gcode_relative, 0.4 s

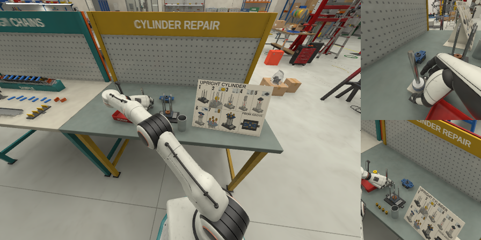R 823 295 36, 65 -1 -76, -1 -100 0, 48, tips 21 20 177, 22 116 178, 9 62 97, -14 57 87, -31 56 79. Base. Camera 24 145 589, 72 -11 -69, -16 -99 0

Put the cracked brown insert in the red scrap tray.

G91 G1 X-11.9 Y-0.7 Z14.0 A0.0 B0.0 C0.0 S49.3
M100 (index) -0.5 -1.9 0.6
M100 (middle) -0.4 -0.6 4.3
M100 (ring) 0.2 -0.2 2.3
M100 (little) 0.7 0.0 1.4
